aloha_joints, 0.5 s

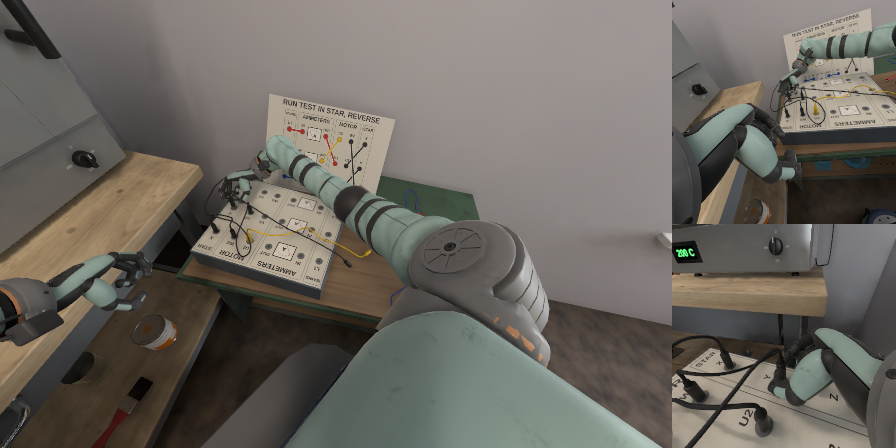R joints 53 33 -13 47 118 -88 6, 609 -205 104, -34 64 -69, 88 47 0, 2, tips 16 28 90, 16 49 92, 6 38 53. L joints 49 39 -32 125 87 -91 76, 416 19 225, -25 -40 -88, -85 53 0, 11, tips 14 -22 90, 14 -57 92, 6 -36 62. Torso joints 216. Base. Head -46 46. Camera 129 -59 607, 36 -50 -79, -71 -69 12
[0.848, 0.680, -0.562, 2.186, 1.517, -1.585, 1.324, 0.14, 0.014, -0.022, 0.090, 0.014, -0.057, 0.092, 0.006, -0.036, 0.062, 0.918, 0.577, -0.224, 0.818, 2.067, -1.537, 0.099, 0.03, 0.016, 0.028, 0.090, 0.016, 0.049, 0.092, 0.006, 0.038, 0.053, 0.216, 0.000, 0.000, 0.000, -0.810, 0.802]

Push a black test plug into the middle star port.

[0.849, 0.679, -0.562, 2.183, 1.517, -1.586, 1.323, 0.14, 0.014, -0.022, 0.090, 0.014, -0.056, 0.091, 0.006, -0.037, 0.063, 0.920, 0.565, -0.220, 0.780, 2.064, -1.534, 0.063, 0.00, 0.018, 0.047, 0.079, 0.019, 0.031, 0.080, 0.006, 0.037, 0.053, 0.216, 0.000, 0.000, 0.000, -0.808, 0.801]
